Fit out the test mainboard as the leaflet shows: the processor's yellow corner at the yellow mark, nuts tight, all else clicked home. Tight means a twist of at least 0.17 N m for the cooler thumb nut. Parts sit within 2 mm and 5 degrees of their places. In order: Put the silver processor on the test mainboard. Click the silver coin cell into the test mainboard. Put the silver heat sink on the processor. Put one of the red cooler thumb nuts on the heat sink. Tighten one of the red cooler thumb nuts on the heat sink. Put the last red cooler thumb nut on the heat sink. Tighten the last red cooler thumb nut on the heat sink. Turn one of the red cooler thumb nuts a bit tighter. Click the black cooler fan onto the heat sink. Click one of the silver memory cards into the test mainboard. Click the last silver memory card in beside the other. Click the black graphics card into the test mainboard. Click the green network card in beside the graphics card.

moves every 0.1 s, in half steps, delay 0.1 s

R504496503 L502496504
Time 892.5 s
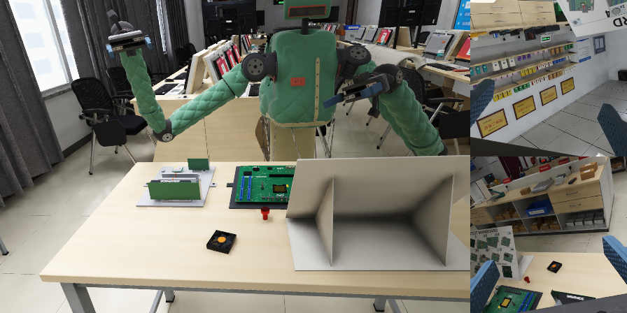C526 R414516491538520410408513464110e404618592 L565550437421511440552460425110e690628516

R502492504 L504492503
R502480504e502486499 L503480501e495484498
R502464504e502470499 L503466501e496468500
R504450503e500456500 L502450504e495456498
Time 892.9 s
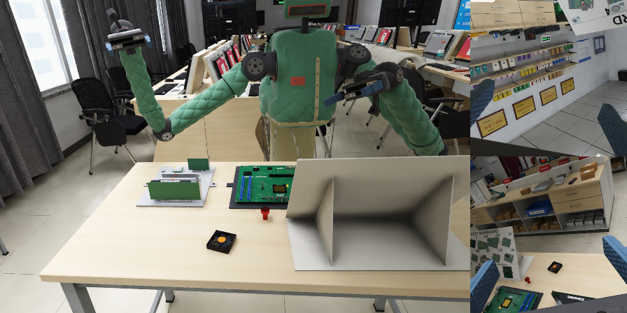C526 R414512490538520410408513464110e404614592 L565546437421511440552460425110e690624516

R504442503e495448498 L503444505e495452494
R503444501e496450497 L502444504e494452492
R501452502e500458500 L503452501e494458496
R502456504e502460499 L503456501e495460498
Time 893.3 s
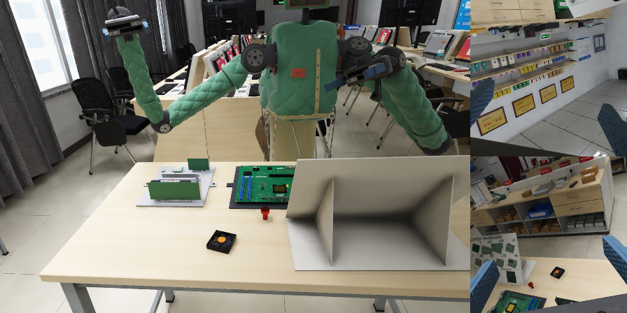C526 R414502490538520410408513464110e403604592 L565536437421511440552460425110e689614515

R502454504e502460499 L503456501e496458500
R504452503e502456499 L502452504e496456500
R504452503e502456499 L502452504e495456498
R504452503e502456499 L502452504e495456498
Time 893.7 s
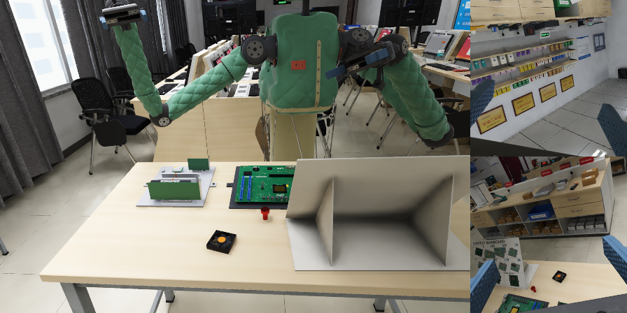C526 R414493490538520410408513464110e403595592 L564527437421511440552460425110e689605515

R502460504e504464500 L504462503e497460504
R504478503e507482501 L504480503e497478504
R504490503 Le496492502
hold
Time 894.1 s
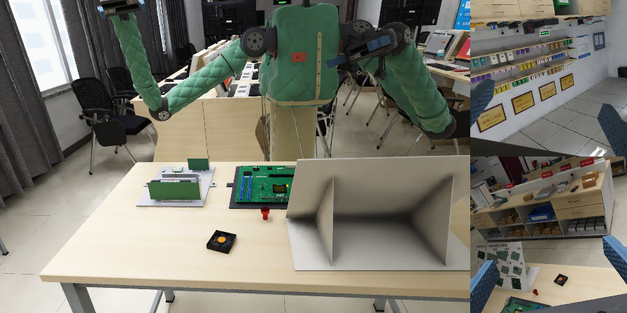C526 R414488491538520410408513464110e404590592 L565522437421511440552460425110e690600516

hold
hold
hold
B503499500
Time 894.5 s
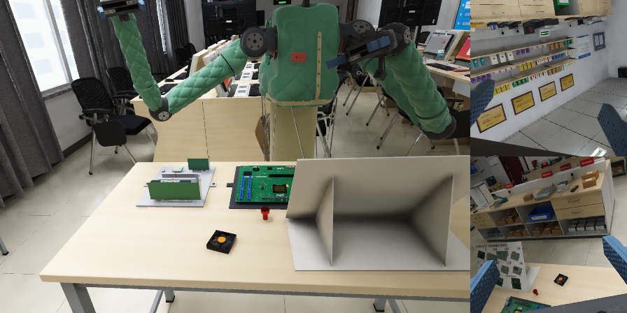C526 R414488490538520410408513464110e404590592 L565522437421511440552460425110e690600516

B510498500
B518496500
B526493500
B531492500
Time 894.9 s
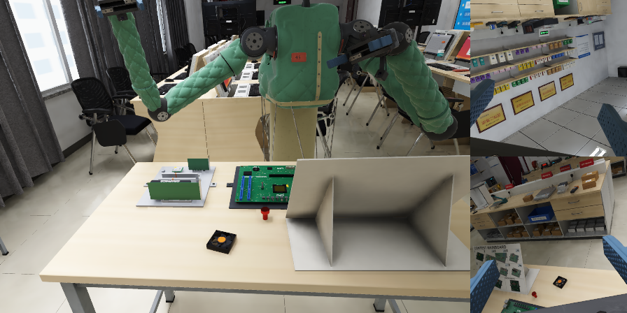C526 R413488484538520410408513464110e402590585 L563522431421511439552460425110e688600509

B532492500
L503494505 B528493501
B523494501
B515496500
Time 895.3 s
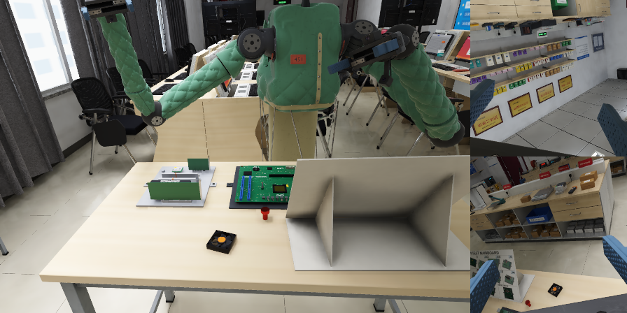C526 R410489471538520410408513464110e399590573 L560522418421511439552460425110e686600498

hold
hold
hold
hold
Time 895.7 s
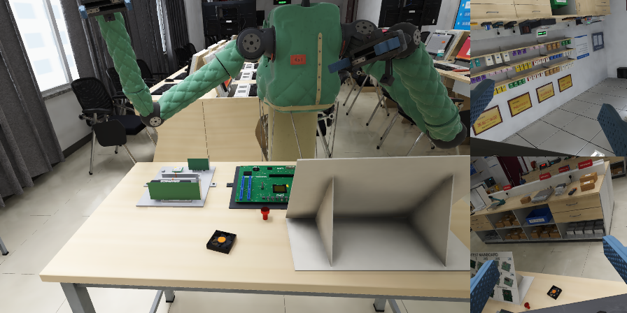C526 R410488471538520410408513464110e399590572 L560521418421511439552460425110e685600496

hold
R512526505502500504500 L521512516505498497500
R524554517505498511500 L542522535513496494500
R534574523510496520500 L557530548522494491500
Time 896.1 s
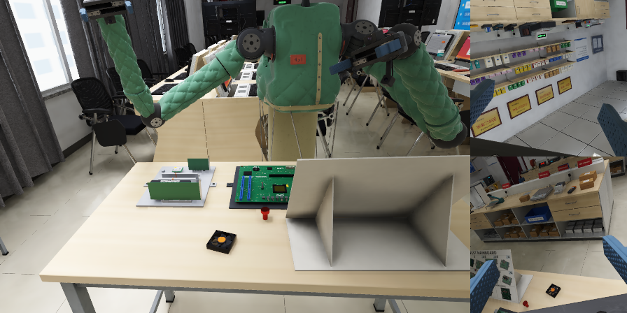C526 R411494471538523410407511464110e401594573 L564525420422515439553462424110e689600498

R533578526514494529500 L556532546530492488500
R529584523517492534500 L553538545532490484500
R528586520519490535460 L553542543534488483500
R527582518520488532460 L553544543532486484500
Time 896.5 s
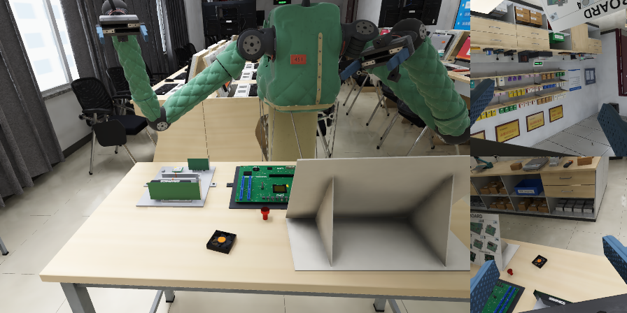C526 R417512476535540415409494460108e403599582 L575533429429536439555474421110e698597502

R528582520520486532460 L554544542532484484500
R527580523520486532460 L557544543532482484500
R527582523520484532500 L555544544531482482500
R524580522520484532500 L554546542530482483500
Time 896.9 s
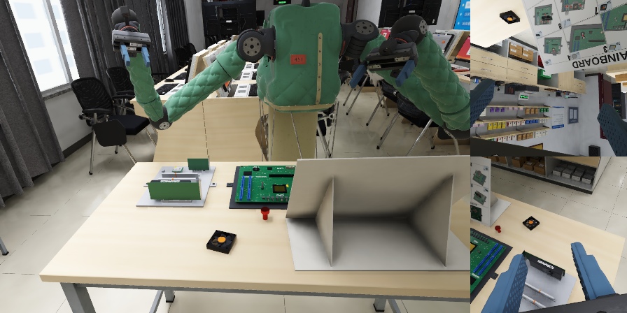C526 R422529480531559426416480449046e403600591 L586542438442557442563486423110e706594504

R524582522519482531500 L553548543530480483500
R521580521520482528500 L551552540529478481500
R522584522523480529500 L551554540526476480500
R521582521522480527500 L548554539524476481500
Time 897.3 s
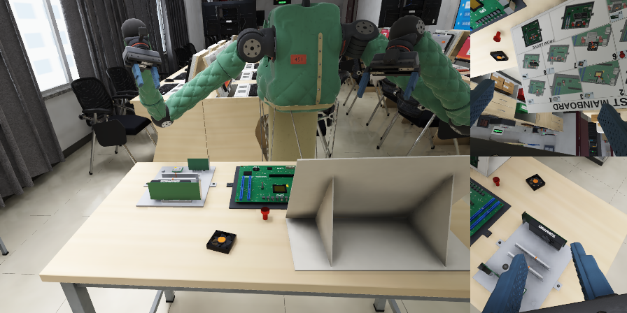C526 R427547484526575440429472435046e402600599 L596553446458574447573492432110e712591507

R521582521522480527500 L547558537524476481500e529478508
R520582522521478525500e475456548 L544560534524476481500e545450505
R519580520521476525500e467436554 L543562532522474480500e554430500
R517580521522476522500e460418551 L536564527519474480500e544430498
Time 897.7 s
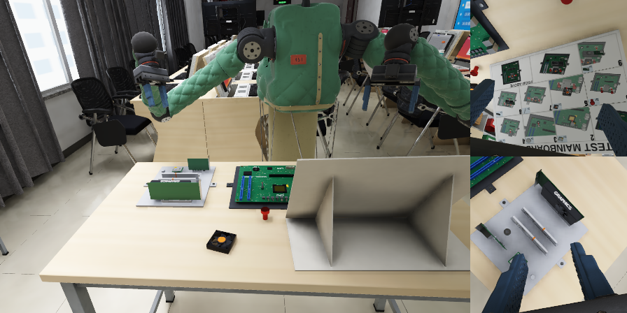C526 R431565487519588456446472421046e399593609 L605566453478586454583492444110e721583509

R516582519524476522500e462420536 L531566523517476480500e535436494
R513582518524476522500e468434516 L520560514512484488500e524452499
R513580518525476519500 L512548510506492495500e513482503
R513578518525476519500 L506528504504496498500e504500503
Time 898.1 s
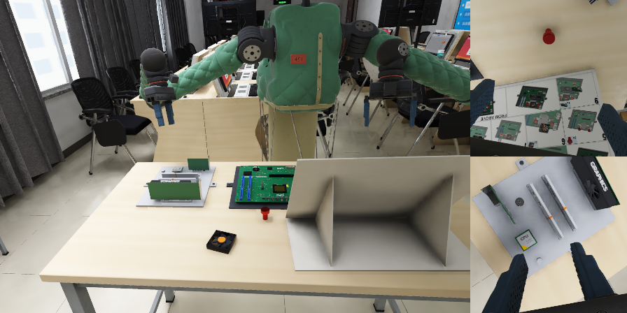C526 R433583491511596474464480409046e393580615 L609579456492591460588488455110e727573510

R512580516526474516500 L502510504
R508582516525474514500
R507580514524476513500
R506576513519480511500
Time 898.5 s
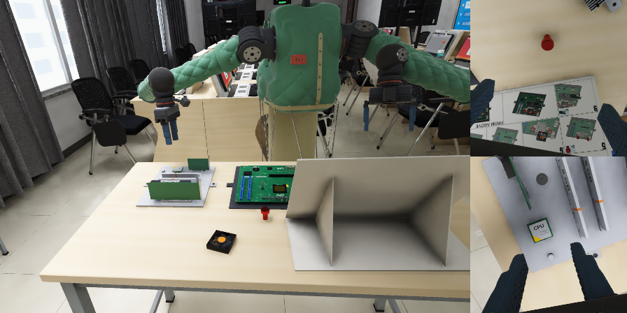C526 R435601494503600494483495402046e388571612 L609581456493592461588488455110e727573510

R504564507512488507500
R503548505506494504500
R502528504503498501500
R502510504
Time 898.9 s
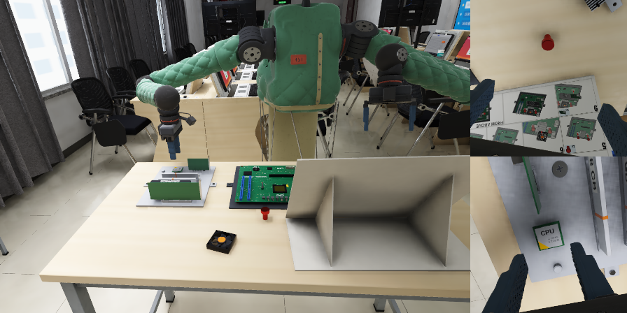C526 R435612494500600500489500401046e387567610 L609581456493592461588488455110e727573510

hold
hold
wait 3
R504492503 L504496503
hold
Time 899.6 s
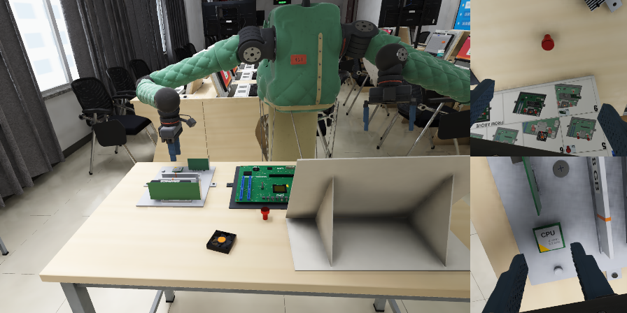C526 R435612494500600500489500401046e387567610 L609581456493592461588488455110e727573510

L504496503
hold
hold
R502518504500500500488
R501540502500498500500
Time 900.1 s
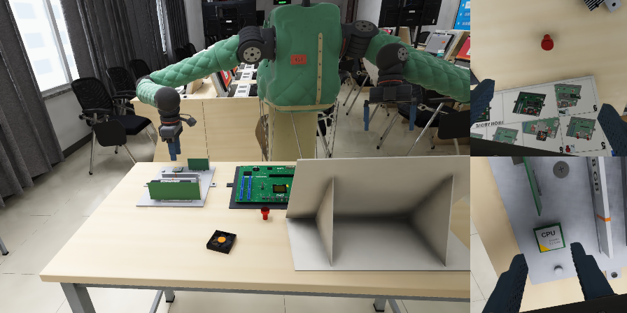C526 R435612494500600500489500401046e387567611 L610580456493592461588488455110e727573510

R500550500
R500546500
R501534502
R501522502
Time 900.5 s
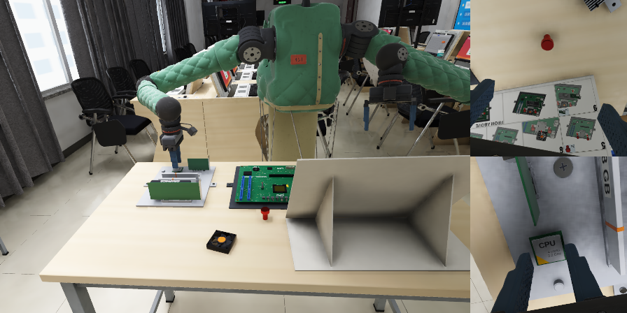C526 R435622494500600501490501400034e387568611 L609580456493592461588488455110e727573510

hold
R502500504
hold
R502496504498500501465
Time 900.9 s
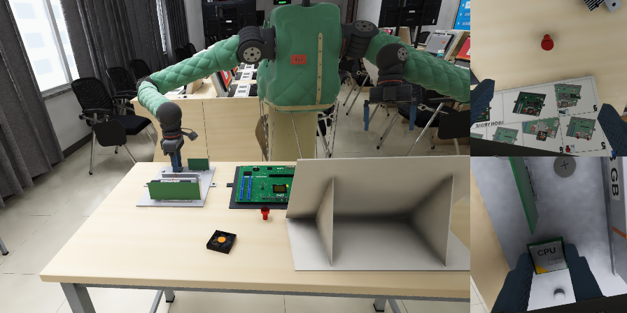C526 R435625494500600500490500400034e387568611 L610580456493592461588488455110e727573510

hold
R501496502500500500500
hold
hold
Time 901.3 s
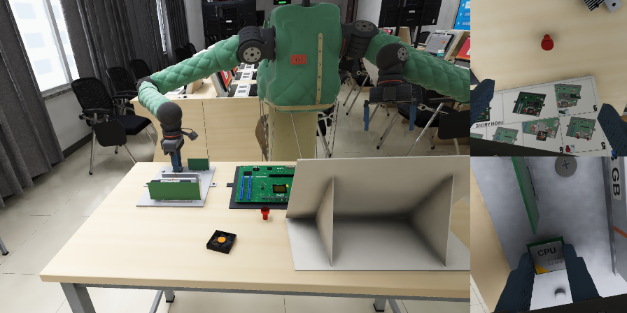C526 R435625494500600500490500400031e387569611 L610580456493592461588488455110e727573510

hold
R503470501498502501500
R506440499496506502500
R513418496492516506500
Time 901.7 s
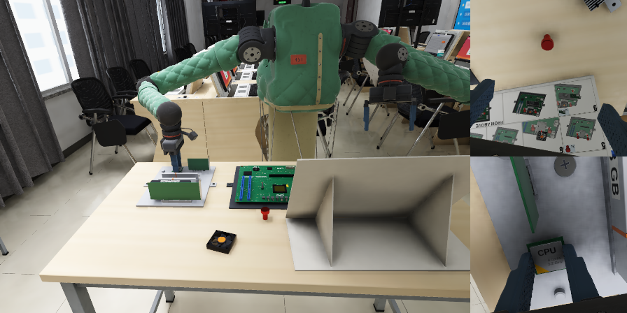C526 R435621494500600499489499401030e387568611 L609580456493592461588488455110e727573510

R522416489487526509500
R530420483482530509500
R537430480480530510500
R543442474478528509500
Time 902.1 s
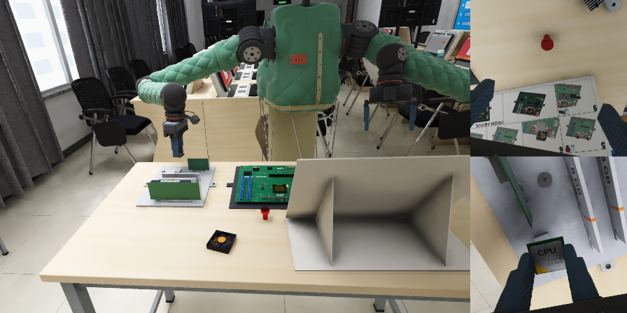C526 R440605491493599490472488405030e386567607 L610580456493592461588488455110e727573510

R551450473476528505500
R558458469474528502500
R562464467476528501500e481434434
R554476473481522498500e479414439
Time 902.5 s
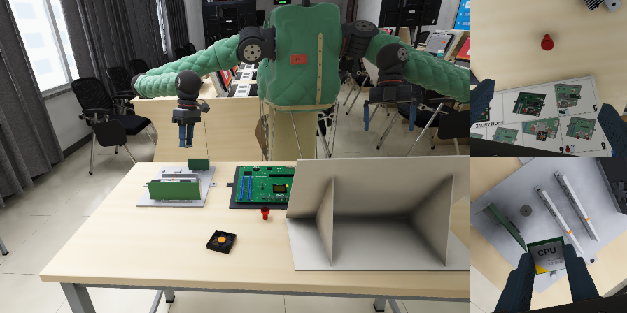C526 R451596485486596475454472416030e383558596 L610580456493592461588488455110e727573510

R542486481487516495500e482414451
R534492488488512495500e490444462
R530490489488512495500e503496465
R536490487490516494500e515570463
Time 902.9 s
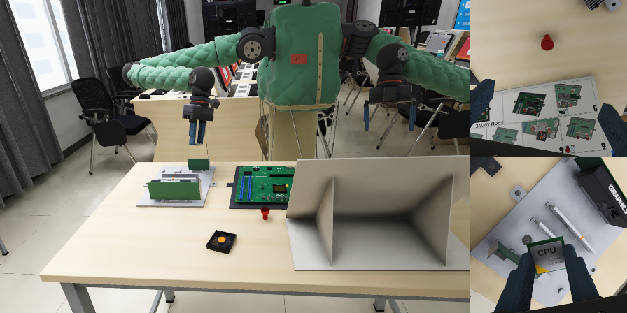C526 R459594480484593468443465425030e381547588 L610580456493592461588488455110e727573510

R544494481493518490500e532626453
R555496475492520488500
R564498471491522487500
R576502469492528484500
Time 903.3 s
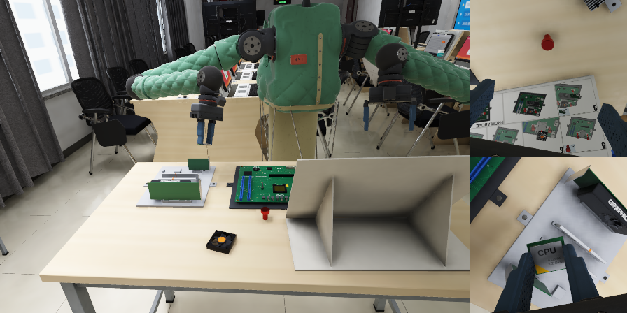C526 R469593475487593465431466436030e388570578 L609580456493592461588488455110e727573510

R585506465493530481500e564608413
R585510465495530480500e551564413
R583514466497532479500e545542415 L502496504
R580518467501532479500e543532416
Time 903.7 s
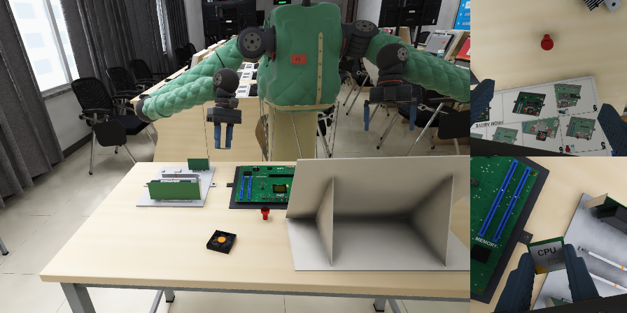C526 R486595468491593463415473454030e399586561 L610581456493592461588488455110e727573510

R579520470508530480500e545522411
R573522475515528481500e541510415
R571524476518530482500e539504416
R565524479520528486500e538496419
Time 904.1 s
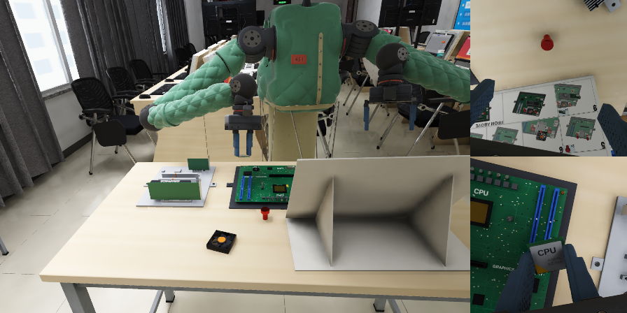C526 R501600461496596472404488473030e407588544 L610580456493592461588488455110e727573510

R565526479522528489500e538494419
R565530479522528491500e541488420
R564534480523530493500e542486422
R564540480522530494500e543486425
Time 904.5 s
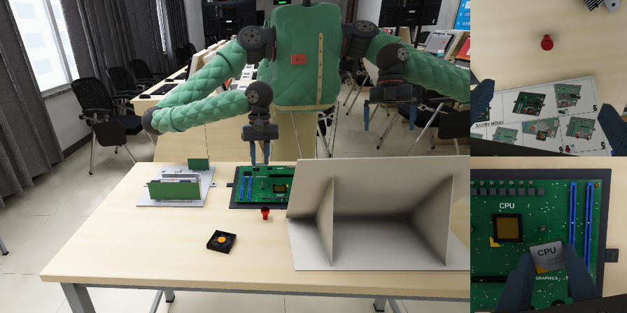C526 R514607456499599487400498492030e415585528 L610580456493592461588488455110e727573510

R559544480519526497500e538484432
R549548482513518498500e538498450
R532542489506510499500e530514474
R516534497
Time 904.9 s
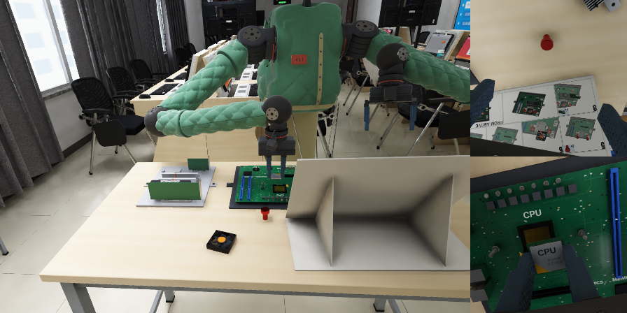C526 R526617452500600499400500508030e421585519 L610580456493592461588488455110e727573510

R503516501500502500500
hold
R501500502
hold
